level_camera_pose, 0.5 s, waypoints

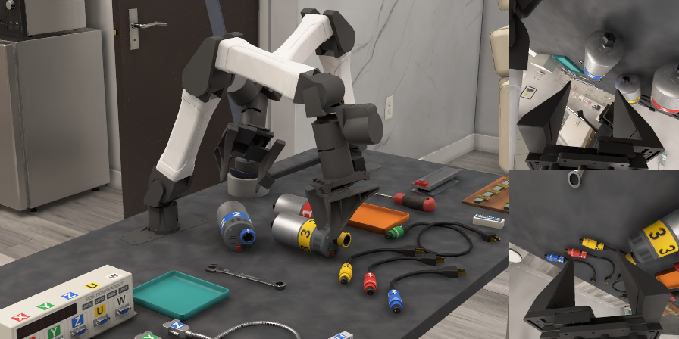R 129 564 1448, 22 97 -9, -27 14 95, 75. L -34 556 1695, -9 62 -78, 94 32 15, 75. Camera 661, 0 30 95, 100 1 0
R532641612522597491473514595075 L492639674491562422594532515075

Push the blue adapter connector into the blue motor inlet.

R547642595527596493425526561075 L491643673491561422594532515075
